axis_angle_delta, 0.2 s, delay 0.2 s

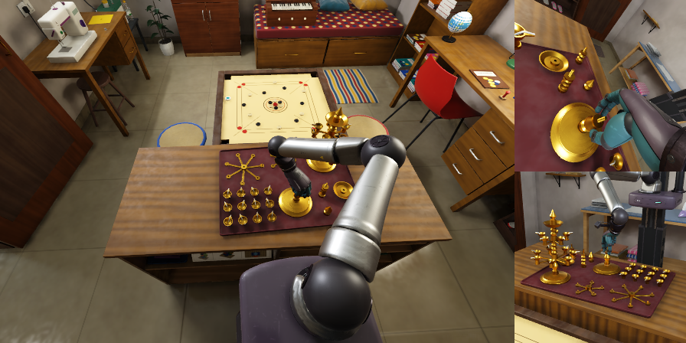R 488 -75 894, 0 0 -100, -70 -71 -1, 33, tips 15 23 124, 23 71 125, 6 71 125, -10 40 65, -21 39 58. Base. Head -6 54. Camera 16 146 1720, 58 -6 -81, -10 -100 0

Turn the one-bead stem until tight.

position: 0.0 0.0 0.1; rotation: 0.00 0.00 1.00 57.1; gripper: 3.3; thumb: 0.0 0.0 0.0; index: 0.0 0.0 0.0; middle: 0.0 -0.1 0.0; ring: 0.0 0.0 0.1; little: 0.0 0.0 0.1
base: 0.0 0.0 0.0
